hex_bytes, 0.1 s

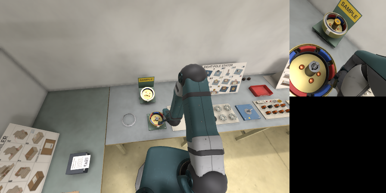R 160 882 410, 0 100 1, -5 -1 100, 0, tips 21 43 80, 18 44 123, 6 44 75. Base. Head 14 55. Camera 1759, 0 82 57, 100 0 0

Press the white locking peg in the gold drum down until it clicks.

80A80A8128007F07E4FFF8008008007FA813808800800800800800800800800
